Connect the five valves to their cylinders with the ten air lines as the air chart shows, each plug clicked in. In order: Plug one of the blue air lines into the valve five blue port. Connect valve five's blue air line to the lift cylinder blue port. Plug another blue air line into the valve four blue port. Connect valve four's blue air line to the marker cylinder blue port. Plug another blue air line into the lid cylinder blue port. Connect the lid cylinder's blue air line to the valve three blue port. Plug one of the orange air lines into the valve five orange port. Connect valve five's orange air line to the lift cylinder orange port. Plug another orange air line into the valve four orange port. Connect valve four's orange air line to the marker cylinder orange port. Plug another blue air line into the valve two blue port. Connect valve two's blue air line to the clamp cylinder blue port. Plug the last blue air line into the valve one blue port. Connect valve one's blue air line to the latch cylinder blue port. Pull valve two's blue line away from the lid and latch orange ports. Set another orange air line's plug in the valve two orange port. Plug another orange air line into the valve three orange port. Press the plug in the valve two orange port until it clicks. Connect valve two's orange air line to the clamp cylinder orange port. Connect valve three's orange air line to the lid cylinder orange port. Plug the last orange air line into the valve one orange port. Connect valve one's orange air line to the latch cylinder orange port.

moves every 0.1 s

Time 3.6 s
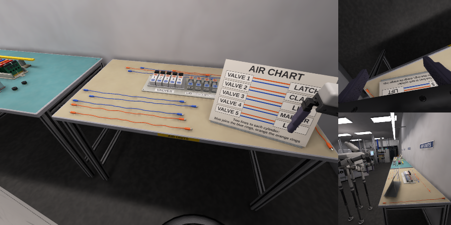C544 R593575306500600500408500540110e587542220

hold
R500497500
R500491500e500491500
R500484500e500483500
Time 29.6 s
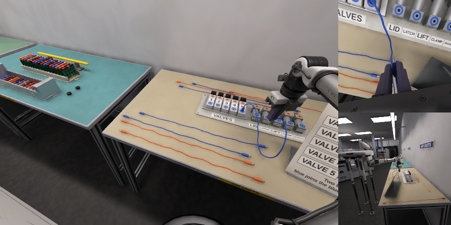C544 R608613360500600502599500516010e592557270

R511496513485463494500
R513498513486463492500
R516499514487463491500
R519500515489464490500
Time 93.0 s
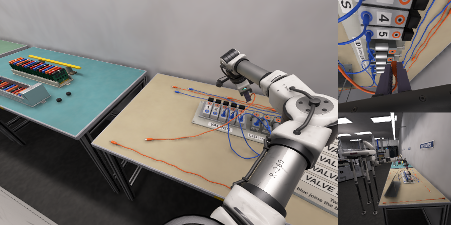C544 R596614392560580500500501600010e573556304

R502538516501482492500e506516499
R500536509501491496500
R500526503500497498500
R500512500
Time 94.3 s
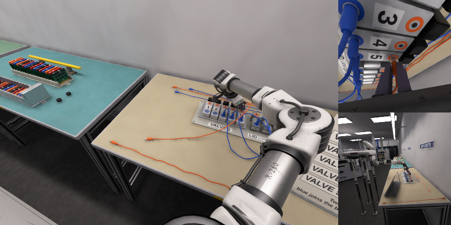C544 R597630396564576508488500599010e575564305

R500511500
R500514500500500501500
R500517500
R500519500
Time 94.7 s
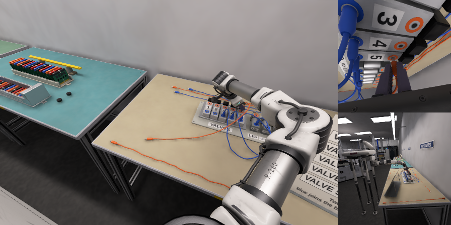C543 R597630397566575509488499599010e575565306

R500519500
hold
hold
R499508500
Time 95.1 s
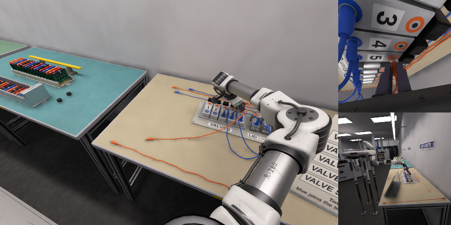C543 R597631397567574509488499599010e575565306

R499499500
R499497500
R500497500
R501499500
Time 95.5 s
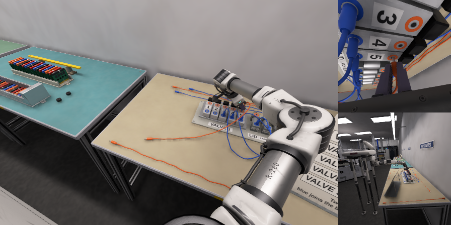C544 R597629396564576508488500599010e575564305

R501503500
R500507500
R500508500
R500508500
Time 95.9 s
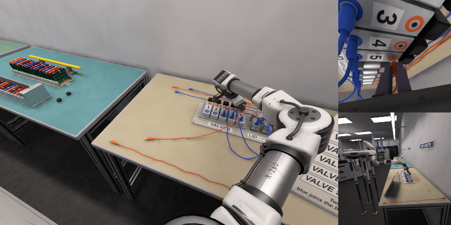C544 R597630396565576508488500599010e575565305

hold
hold
R500503500
R499498500
R499497500
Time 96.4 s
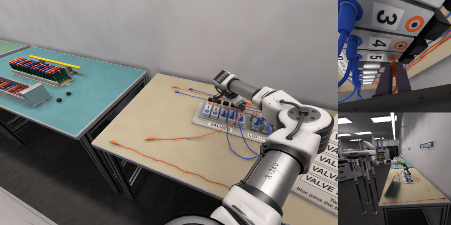C544 R597630396564576508488500599010e575564305

R498497499
R499500499
R499504500
R500507500
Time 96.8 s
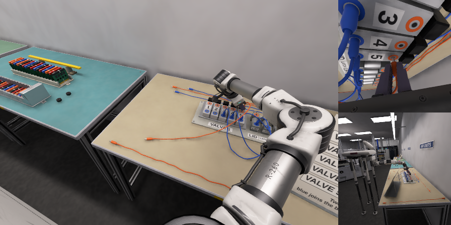C544 R596630396564576508488500599010e575564305

R500508500
R500508500
hold
hold
R500504500
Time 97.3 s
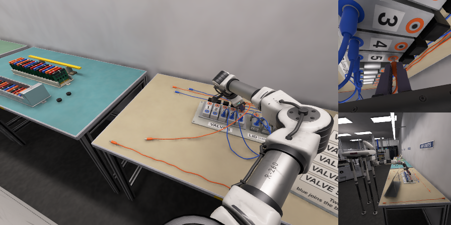C544 R596630396565576508488500599010e575564305

R500501500
R500500500
hold
hold
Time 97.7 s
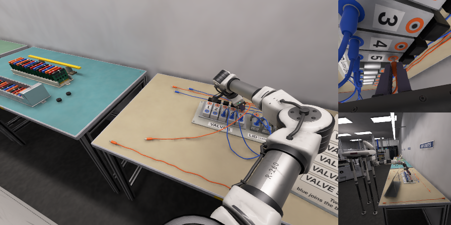C544 R596630396564576508488500599010e575564305

R500498500
R500497500
R501496500500500496500
R501497500501500491500
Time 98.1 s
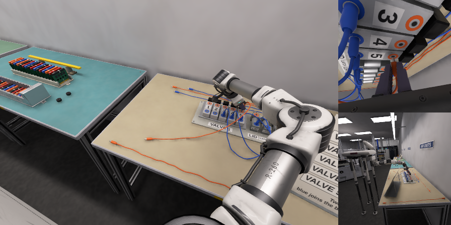C544 R596629396566574508488500599010e574564305

R501499500501500489500
R502500500501500489500
R501500500501500493500
hold
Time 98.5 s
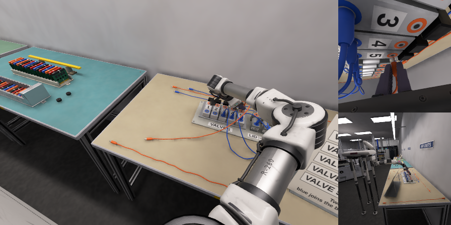C544 R597629396575565509488500599010e573563306

hold
R501500500
hold
hold
R500499500
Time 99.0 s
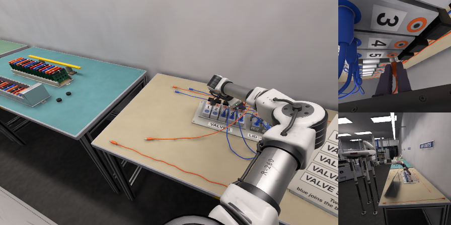C544 R597629396575565509488500599010e573563306

R500501500
R500504500
R500508500
R499509500
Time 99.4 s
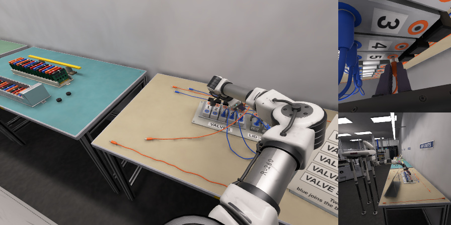C544 R597630396575565509488500599010e573564307

R499507500
R500506500
hold
hold
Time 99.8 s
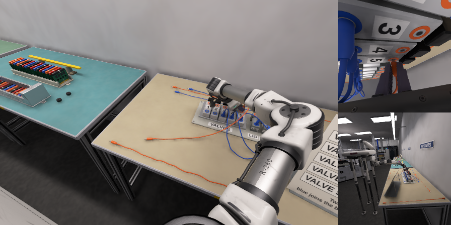C544 R597631396576565509488500599010e573564307

hold
R500506500
R500509500
R500512500
R500513500
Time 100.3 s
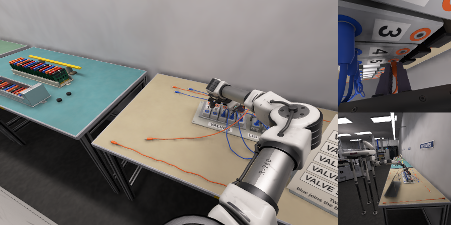C543 R597632396576564509488500599010e573565308

hold
hold
hold
R500503500
R500499500
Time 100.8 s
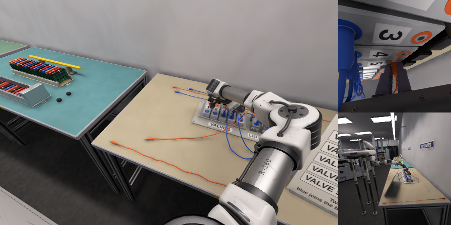C544 R597633396576565509488500599010e572565308

R500498500
hold
hold
R500499500500500500511
hold
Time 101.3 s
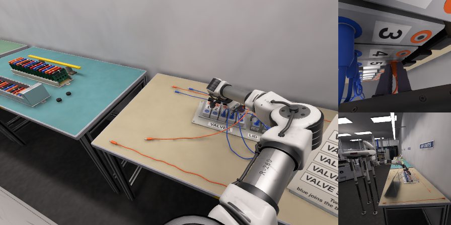C544 R597633396575566509488500599010e573565307

R499500500
hold
hold
R500500500
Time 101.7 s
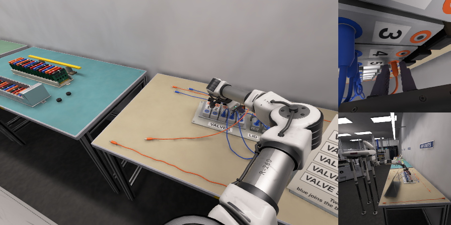C544 R597633396575565509488500599021e572565307

R496493499500500506500
R491485497499500513500
R487477493497500523500
R484473488495500532500e515493480
